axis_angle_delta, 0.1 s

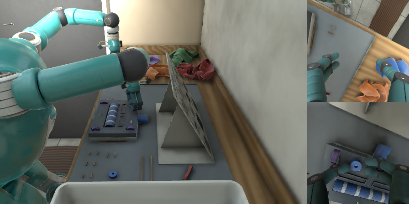R 471 23 52, 0 -1 -100, 9 -100 1, 30, tips 0 -24 129, 12 23 130, -12 23 130. L 460 323 134, 0 -1 -100, -5 100 -1, 90, tips 0 54 146, 12 -52 147, -12 -53 147. Base. Camera 244 -899 606, 29 83 -49, 94 -33 0

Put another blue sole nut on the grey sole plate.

right position: -0.6 -3.2 1.4; rotation: 0.00 0.00 1.00 4.0; gripper: 3.5; thumb: 0.0 -0.2 0.0; index: 0.0 0.2 0.0; middle: 0.0 0.3 0.0
left position: 0.0 0.0 0.0; gripper: 9.0; thumb: 0.0 0.0 0.0; middle: 0.0 0.0 0.0
base: 0.0 0.0 0.0
